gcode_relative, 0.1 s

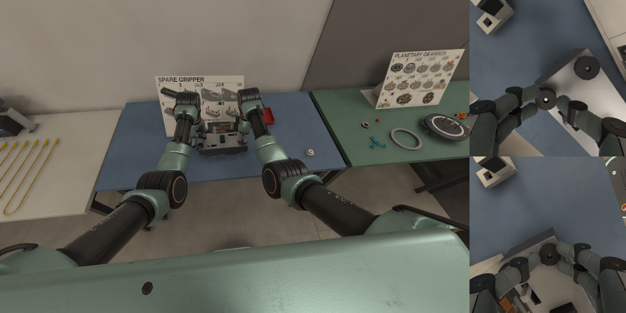R 622 -105 900, 0 0 -100, -91 42 0, 18, tips 0 -17 144, 12 18 146, -12 18 146. L 621 106 900, 0 0 -100, 74 -68 0, 19, tips 0 18 144, 12 -17 145, -12 -19 146. Base. Camera 128 -7 1529, 54 -5 -84, -10 -100 0

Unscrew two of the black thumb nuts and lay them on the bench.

T1 G91 G1 X0.0 Y-0.7 Z0.1 A-0.1 B-0.2 C-12.5 S20.1
T2 G91 G1 X-0.2 Y-0.2 Z1.2 A-0.1 B0.0 C-12.1 S19.1
